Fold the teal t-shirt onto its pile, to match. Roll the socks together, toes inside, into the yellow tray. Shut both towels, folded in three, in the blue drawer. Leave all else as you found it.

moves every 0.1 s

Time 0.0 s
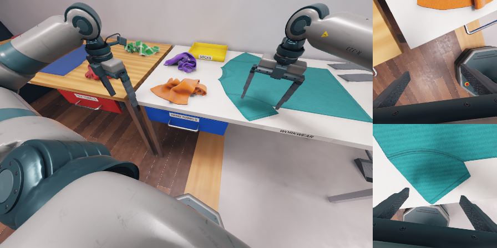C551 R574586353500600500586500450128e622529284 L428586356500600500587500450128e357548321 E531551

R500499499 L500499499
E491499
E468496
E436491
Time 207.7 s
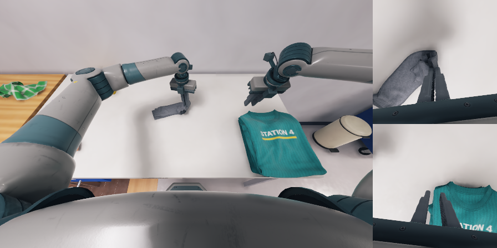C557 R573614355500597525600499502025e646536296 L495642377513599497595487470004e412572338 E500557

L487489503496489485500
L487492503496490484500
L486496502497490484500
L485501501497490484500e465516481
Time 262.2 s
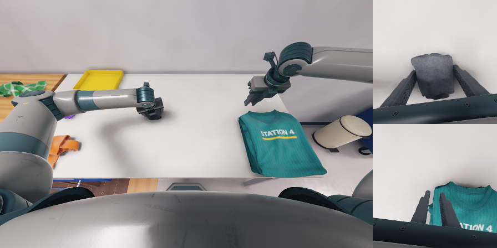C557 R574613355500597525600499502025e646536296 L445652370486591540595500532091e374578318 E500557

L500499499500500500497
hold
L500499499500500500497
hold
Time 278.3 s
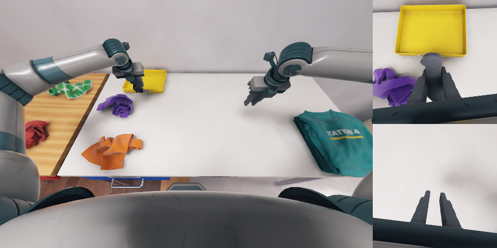C557 R574613355500597525600499502025e647536296 L426621399494591542599500514028e365558315 E500557

L487501544e515499513
L487502543501501501500
L488502542
L488503540501502501500
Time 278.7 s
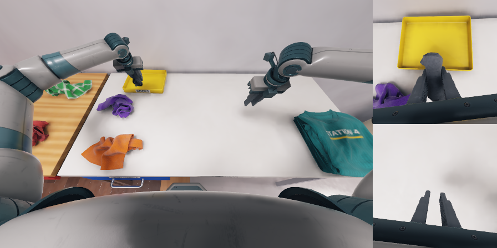C557 R574613355500597525600499502025e647536296 L422622413494591542599500513028e370558319 E500557

L490503540502502500500
L490504538
L491505537
L491506537501501500500
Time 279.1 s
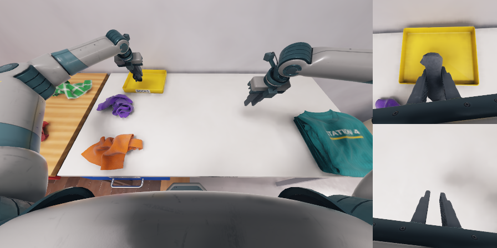C557 R574613355500597525600499502025e647536296 L419624426495590543599500512028e376559324 E500557

L491512537
L492518537502501500500e531509517
L493527534502501501500e534513517
L494532531503501501500e535516517
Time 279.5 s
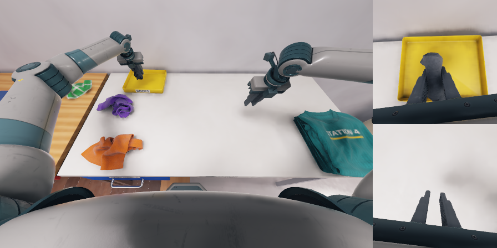C557 R574613355500597525600499502025e647536296 L416630438495590544599500511028e385562329 E500557

L498535524502501501500
L502537517
L510538510
L516538505
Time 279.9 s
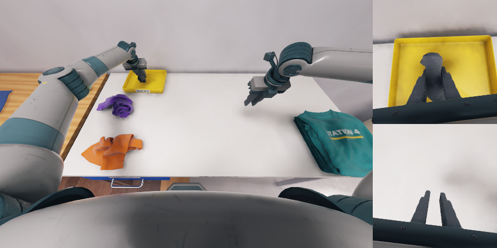C557 R574613355500597525600499502025e647536296 L417643444495589544599500510028e395568333 E500557

L518531501
L517522499
L512512498
hold
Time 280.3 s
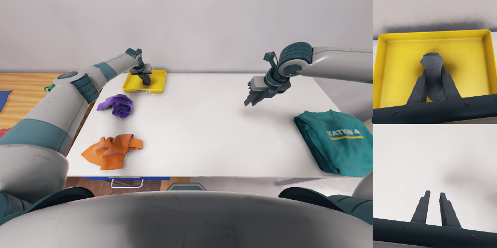C557 R573613355500597525600499502025e646536296 L422650445495589545599501510028e401573334 E500557

hold
hold
hold
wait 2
L500499499500501500517
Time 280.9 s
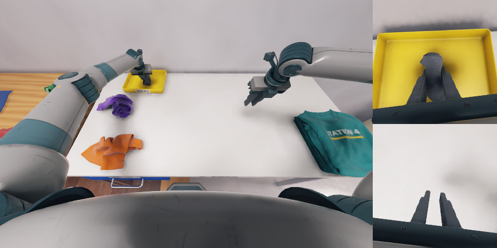C557 R573613355500597525600499502025e646536296 L422650445495589545599501510030e401573334 E500557

hold
L500499499500500499522
hold
L500499498500500500519
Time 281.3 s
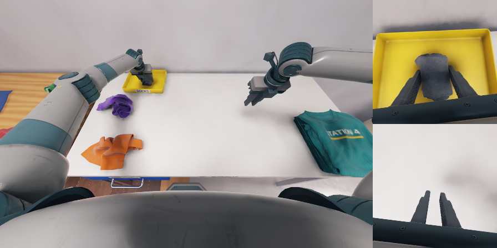C557 R573613355500597525600499502025e646536296 L423650445496589545600500510080e401573334 E500557

hold
hold
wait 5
L499498498
hold
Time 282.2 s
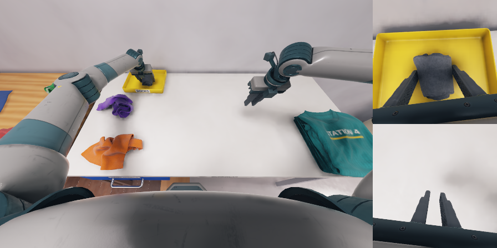C557 R573613355500597525600499502025e646536296 L423650445495589545600501509084e401573334 E500557

hold
hold
hold
L500491498
L499482497501499499500
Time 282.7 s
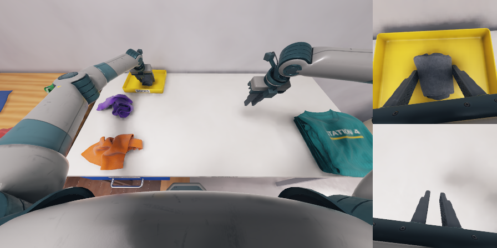C557 R573613355500597525600499502025e646536296 L423650445495589545600501509084e401573334 E500557

L499469494
L498461491e483480499
L498457489e482477498
L499458486499500500491e483477497
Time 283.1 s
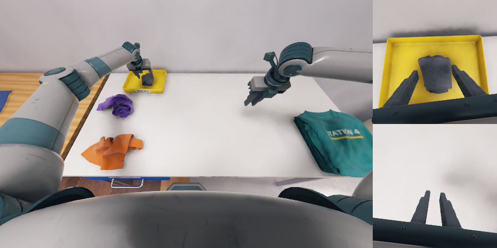C557 R574613355500597525600499502025e647536296 L422639443495589546599500510084e394567333 E500557

L499461481497500500500e484481496
L498463477496500499485e481481493
L498465472496500499500e479482492
L497467467496500499500e476481490
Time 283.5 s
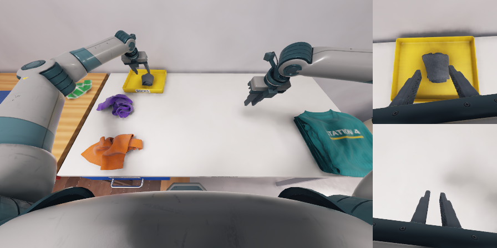C557 R573613355500597525600499502025e646536296 L422627436496590543599500510069e387560330 E500557

L498469461496500500500e475484488
L498471458496500500491e475486487
L498476462496500499500e477489486
L498482468
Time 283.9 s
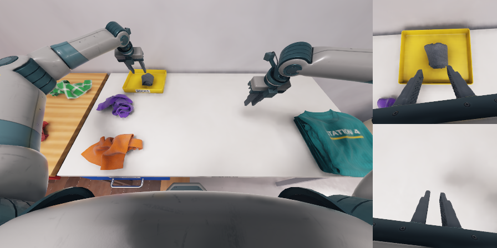C557 R574613355500597525600499502025e647536296 L422617424496592540599500511060e378555326 E500557

L498490479
L499495489498500500500
hold
hold
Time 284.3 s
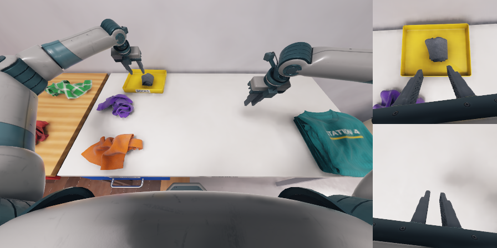C557 R574613355500597525600499502025e647536296 L421615419496593538599500511060e375554324 E500557

hold
hold
B499502500
B495510500
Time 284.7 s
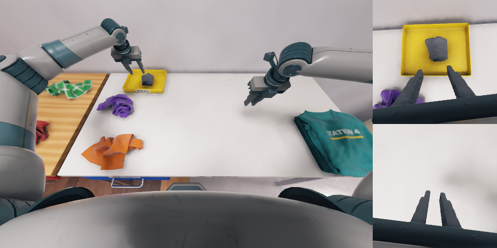C557 R573613355500597525600500502025e646536296 L421615419496593537599500510060e375554324 E500557

B490520500
B485531500
B481540500
B477548500
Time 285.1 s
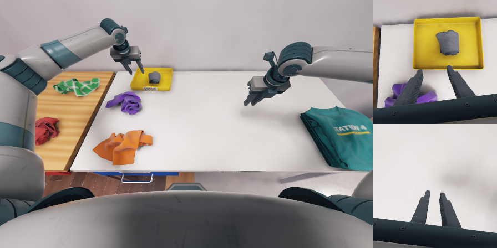C557 R573613355500597525600499502025e648536298 L421615419496593537599500511060e376554324 E500557

B474553499
B472556499
B472558500
B472557500
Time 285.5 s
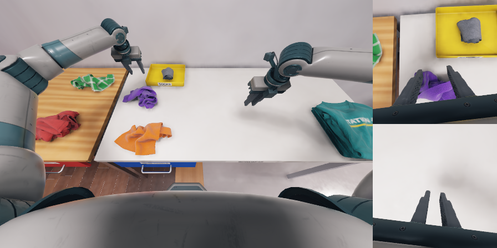C557 R573613355500597525600499502025e650536298 L421615419496593537599500511060e378554325 E500557

B473555500
B475551500
B479545500
B482536500
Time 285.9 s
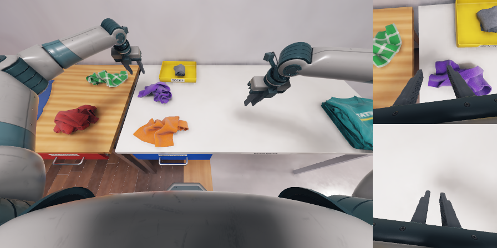C557 R574613356501597526600499502025e650536298 L422615420497593537599499510060e378554325 E500557

B487527500
B492517500
B497507500
hold
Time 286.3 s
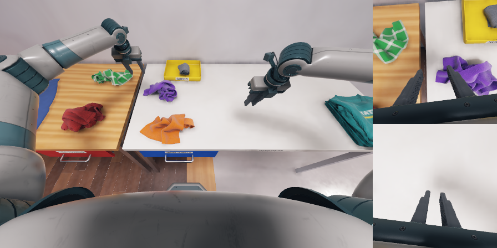C557 R574613356501597526600499502025e647536297 L422615420497593537599499510060e376554324 E500557

hold
hold
hold
hold
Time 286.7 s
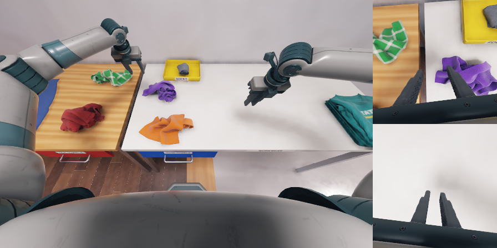C557 R573613355500597525600499502025e647536296 L421615419496593537599500511060e375554324 E500557

hold
hold
L501499499
hold
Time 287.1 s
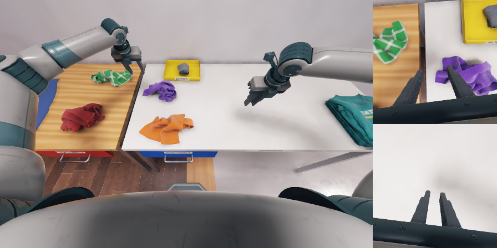C557 R574613355500597525600499502025e646536296 L421615419496593537599500511060e375554324 E500557

hold
hold
R492499496500497500500 L499499492500502500500
R484499494500493500500 L499499485499505500500
R472500490499487500500 L499500475498508500500
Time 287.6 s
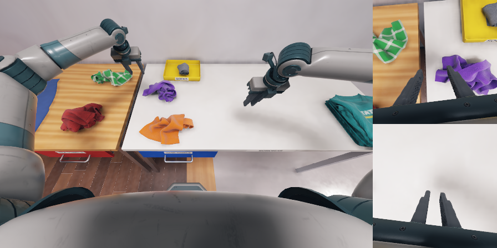C557 R572613355499597525600499505025e646536297 L421615417497593537600500508060e373554323 E500557

R463501487499483500505 L498500467498510500494
R457502485499480500500 L498501462497512501500
R454503484499479500500e479497527 L499502460497513501500
R454504484499478499500 L501503460496513500500
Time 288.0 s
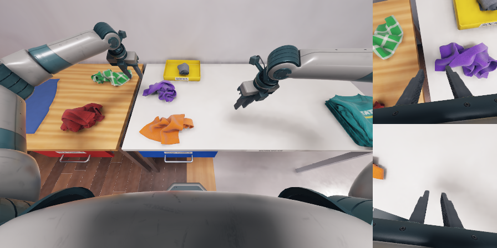C557 R559614351495597524597499525030e641536304 L421616407501594535600501496054e366554317 E500557

R455505483499478499500 L501504460496513500495
R455506484499478500500 L502504460496513500500e482498483
R455507484499478500500 L503505459497513501500
R456507484499478500500 L503504460497513501500
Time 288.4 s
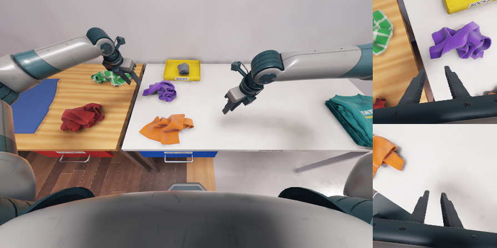C557 R544616346490597521588499548030e633535313 L422617394505595531598501481049e360554311 E500557

R456507484499478500500e468501529 L504505460497513500496
R457508484498479500500 L504506460496513500500
R457509485498479500507 L505506461496513500500
R457510485499479500500 L505507461496514501500
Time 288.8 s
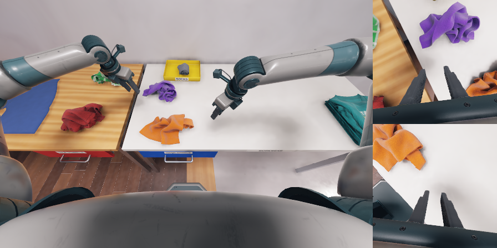C557 R530619341486598516573499568030e622536323 L423620381509596527594500467045e355554305 E500557

R458509485499478500500 L506507462497514501500
R458510485499478500500 L507508462497515501500
R458512485499479500500e460505524 L507510462498515501495
R458514486500479500500e458507523 L509513462498516502500
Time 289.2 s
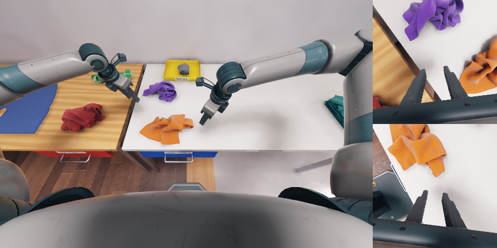C557 R516623336483598511554500584037e610538331 L426622369512597522588500452040e352556300 E500557

R459516486500479499500 L509516462498516502500
R459518486500478499500 L511518462497516502500
R460520486500478500500 L511519462497516501500
R460521486500478500500 L512521462497516501500
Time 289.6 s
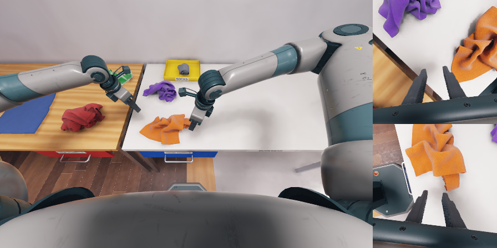C557 R503629332483598506532500595037e596541338 L429628357513598517577501437040e350558297 E500557

R460522487500479500500 L513522462498516502500
R460523487500479499500 L514524463498516502500
R462524488500479499500 L514524464498516502496
R468521489500482500500 L513522469498514501500
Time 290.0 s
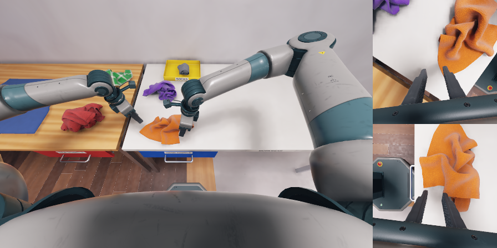C557 R489637328483598502509500600037e581547343 L433636345514598513565501424036e349561296 E500557

R475516491500486500500 L511517475498511501500e501505502
R485510494500491500500 L507510485e501503502
hold
R498501498 L502501496500501500500
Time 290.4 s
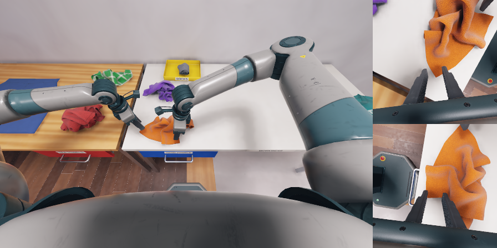C557 R483641326483599499496500600037e574550344 L435641339514598510557500418036e350563296 E500557

hold
L501499499
hold
hold
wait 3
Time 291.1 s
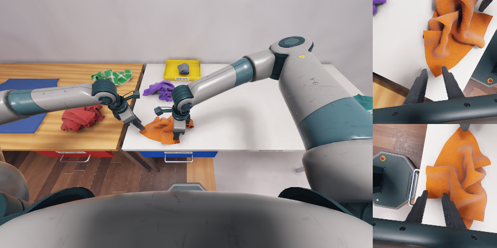C557 R483641325483599499495500600037e573550344 L436641339515598510557500418036e350563296 E500557

L502499500
L503499500
hold
hold
hold
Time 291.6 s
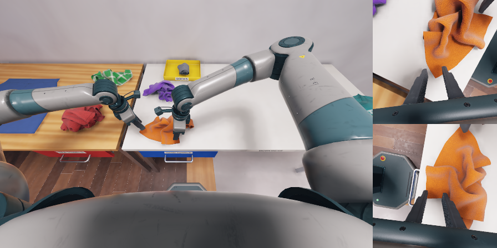C557 R483641325483599499495500600037e573550344 L436641339515598510557500418036e350563297 E500557

R500502499 L501502498500500501500
R500506498500500499500 L501506498499500501500
R499512498500500498500e489505501 L502512497499501502500
R498517497500500497500 L503517497498501503500
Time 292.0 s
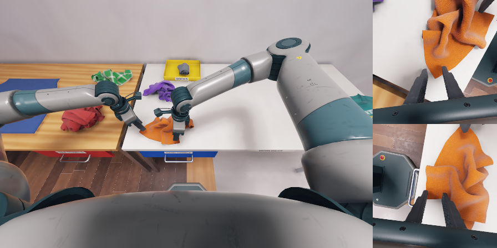C557 R482643325484599499495500600037e572551344 L436643339513599509557500418036e351564297 E500557

R497520497500500497500 L503520496498501504500
R497520497500500497500 L503520496498501504500
R498517497501500497500 L503517496498501503500
R498513497501500497500 L503513497
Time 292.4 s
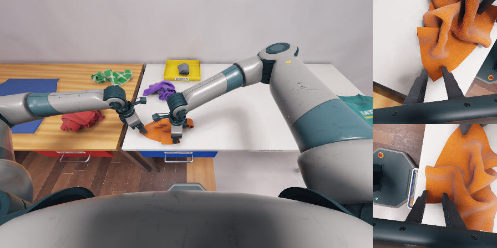C557 R481649325488599499495500600037e567555344 L437649338510599507556500417036e354567300 E500557

L502508497499500502500
L501503498500500501500
R501501499
hold
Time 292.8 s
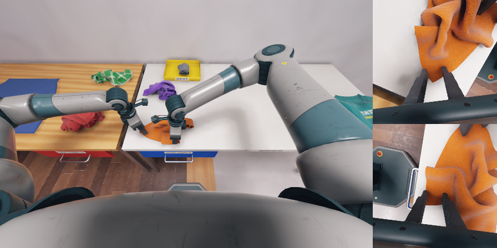C557 R481651324489599500495500600037e565556345 L437651338509599506556500417036e355569301 E500557

hold
L501499499
L501500499
R501501499 L501501499
R501502499 L501502499
R501503499 L501503499
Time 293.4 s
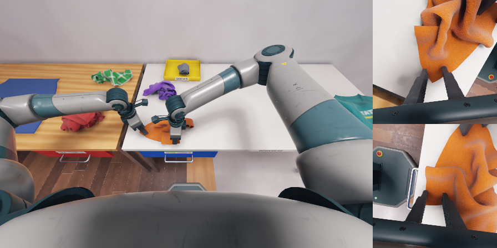C557 R481652324489599500495500600037e565556345 L437652338509599506556500417036e355569301 E500557

R501502499 L501504499
R501502499 L501504499
R501502499 L501504499
L501504499
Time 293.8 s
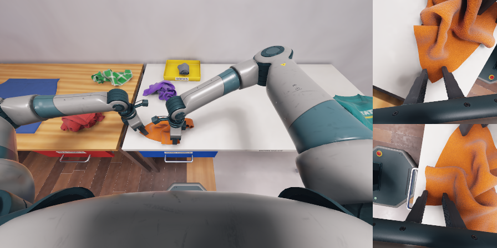C557 R481653325489599500495500600037e565557345 L437653338509599506556500417036e355569301 E500557

hold
L501503499
R501502500500500500493 L501503500500500500493
R501502501 L502502500
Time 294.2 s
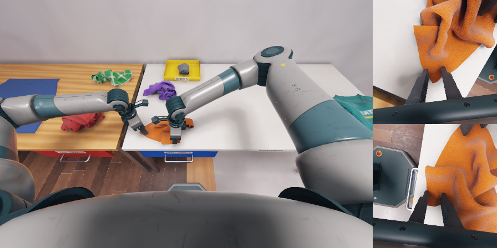C557 R481653325489599500495500600030e565557345 L437653338509599506556500417030e355569301 E500557

R501502502500500500496 L502502501500500500493
R501501502 L502502502
R501501503500500500495 L502502503500500500496
R501501503 L503502503
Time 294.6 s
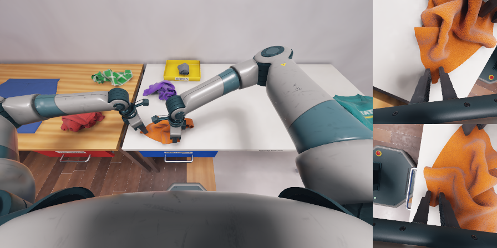C557 R481653326489599500495500600021e565557345 L438653339509599505556500417021e355569302 E500557

R501502503500500500495 L503502502500500500494
R501502503 L503502502
R501501503500500500495 L503502502501500500495
R501501503 L503502503
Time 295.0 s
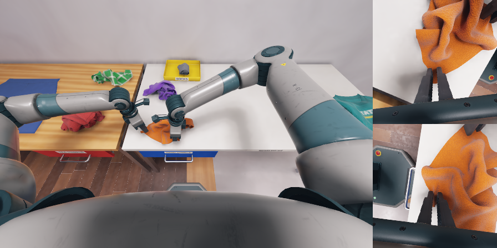C557 R481653327490599500495500600011e565557345 L438653340509599506556500417011e356570303 E500557

R501502504500500500495 L502502502500500500494
R501502504500500501495 L503502503500500500494
R501501503
hold
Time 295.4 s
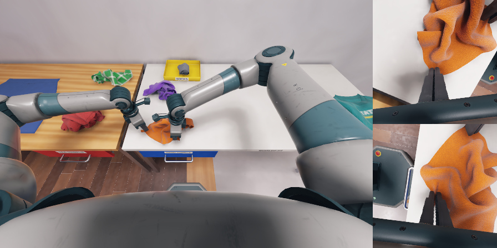C557 R481653328489599499495500600005e566557345 L439653340509599506556500417001e357570304 E500557

R501502501500500500500
R501502501500500500490
hold
hold
L501496499
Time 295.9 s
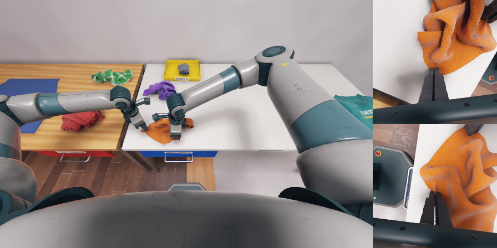C557 R481653328489599499495500600005e566557345 L439653341509599506556500417001e357570304 E500557

L502492498
L503487497
L503485496
L502487497
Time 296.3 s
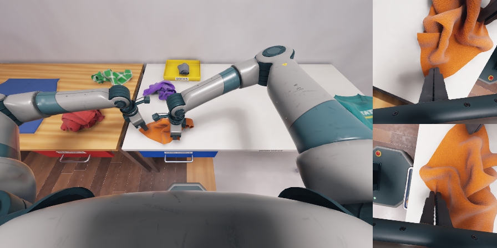C557 R481653328489599499495500600005e566557345 L440650340509599506556500417001e357568304 E500557

hold
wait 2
R501499499
hold
hold
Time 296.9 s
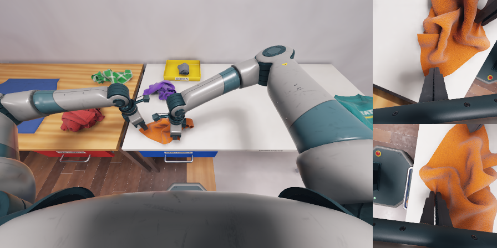C557 R481653328489599499495500600005e566557344 L440648339509599506556500417001e356568303 E500557

hold
hold
L501499499500503500500
L501499499500507500509
L501499500500513500500
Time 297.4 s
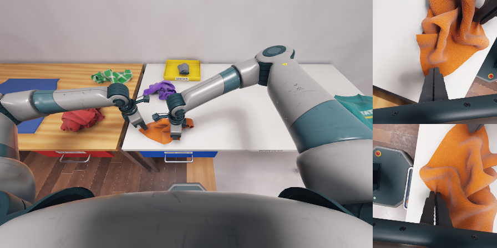C557 R481652327489599499495500600005e566557344 L440648339509599505552500414009e356568303 E500557

L501499500500517500513
L501499500500520500500
L501499500501521500506
L501499500501521500500
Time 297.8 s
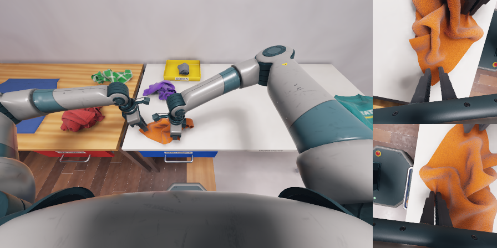C557 R481652327489599499495500600005e566557344 L440648340510599503532500405019e356567304 E500557

L501498500500521500505
L500498501500521500500
L501499501500521500505
L501500500500521500500
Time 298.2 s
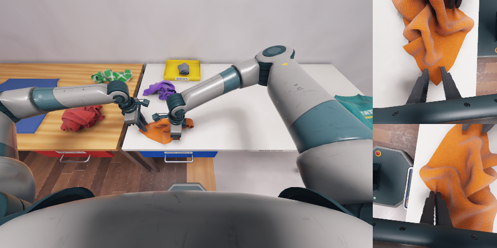C557 R481653327489599499495500600005e566557344 L440648340511599501508500400029e357566304 E500557

L501500500500521500500
L501499500501521500500
L501500500501521500505e505495506
L501500501500521500500
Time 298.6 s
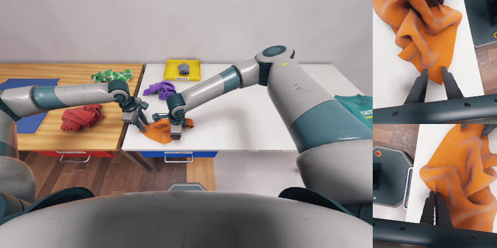C557 R481653327489599499495500600005e566557344 L440648340511599499484500401034e357565305 E500557

L501501501500521500500
L501503501500521501500
L501504500500521500500
L501504501500521500500
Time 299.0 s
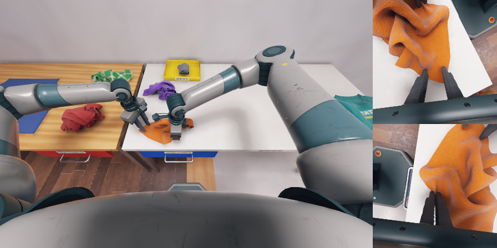C557 R481653327489599499495500600005e566557344 L440649341510599496461500408034e359564307 E500557

L501504501500520500505
L501503501501517500500
L501503500501514500500
L501501500
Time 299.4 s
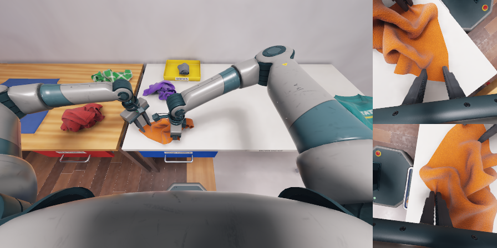C557 R481653327489599499495500600005e566557344 L440651341509599494444501417039e360564308 E500557

hold
hold
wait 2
L502501499
L504503499
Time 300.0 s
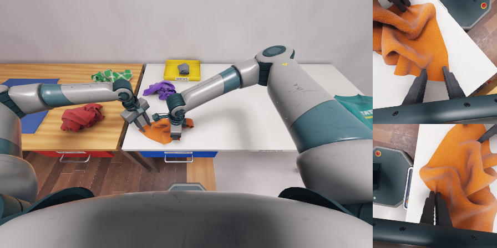C557 R481653327489599499495500600005e566557344 L440651342509599494443501418039e360565308 E500557

L505505499
L504504499
L502504499
L501503499
